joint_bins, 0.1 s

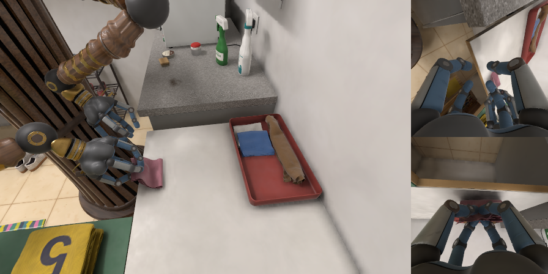R joints 88 71 -134 147 12 -53 4, 470 -189 876, 59 35 -73, 9 87 48, 8, tips 0 -15 174, 13 -3 173, -2 12 172, -12 2 172. L joints -20 90 -131 138 51 -105 37, 339 -52 884, 66 6 -75, 46 75 47, 54, tips 0 37 179, 37 0 178, 0 -37 179, -37 0 178. Torso joints 346. Base. Camera 834 -444 1419, -26 62 -74, 94 33 -5

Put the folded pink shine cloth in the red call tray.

125 132 133 128 134 131 127 0 128 128 128 128 128 128 128 128 128 128 128 128 128 128 128 128 128 128 128 70 128 128 128 128 128 128 128 128 128 128 128 128 128 128 128 128
